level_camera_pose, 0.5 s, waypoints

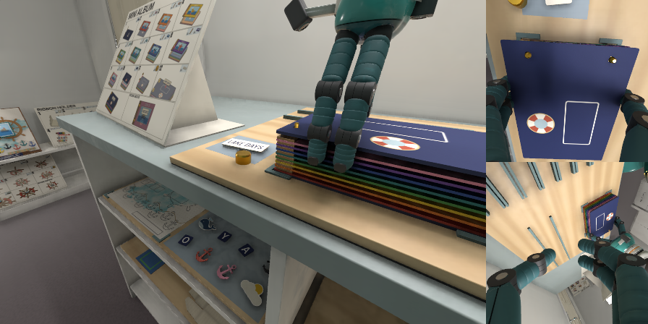R 450 -119 240, -59 80 8, -68 -44 -59, 27, tips 0 -23 145, 12 22 146, -12 21 146. L 118 64 218, 1 100 0, 61 -1 80, 124, tips 0 72 146, 12 -69 147, -12 -69 147. Base. Head 13 25. Camera 898, 0 42 91, 100 0 0
R612470310441580508432456441027t500500500i500500500m500500500 L529516305501600500561499580124t500500500i500500500m500500500 B500500500 E500500

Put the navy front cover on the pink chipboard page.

L530516305501600500561499580109t500489504i500509503m500510503
